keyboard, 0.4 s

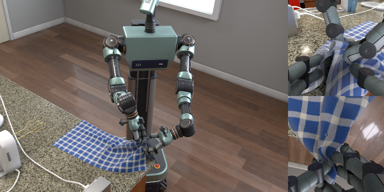R 46 1022 1103, 36 93 -11, 23 3 97, 0, tips 0 -14 145, 12 1 146, -12 5 147. L 64 1055 1092, -90 37 -24, -26 0 97, 37, tips 0 28 145, 12 -26 147, -12 -27 147. Camera 2061, 3 56 83, 100 -6 0

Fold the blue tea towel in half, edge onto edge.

L> x16 thumb 0 -6 0 index 0 7 0 middle 0 6 0
